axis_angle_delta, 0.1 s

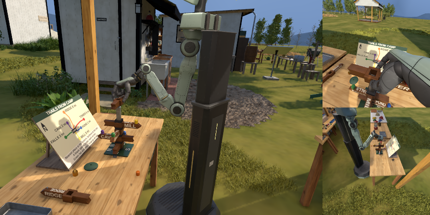R 315 363 355, -29 43 -86, 79 61 3, 22, tips 19 31 147, 19 91 149, 8 54 76, -13 51 68. Base. Camera -730 1046 740, 66 -67 -33, -70 -71 5

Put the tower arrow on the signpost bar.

position: 0.0 -0.1 -1.6; rotation: 0.99 -0.12 0.02 0.1; gripper: 0.6; thumb: 0.7 4.8 -2.2; index: 1.1 -6.0 -2.8; middle: 0.0 0.0 0.0; ring: 0.0 0.0 0.0
base: 0.0 0.0 0.0
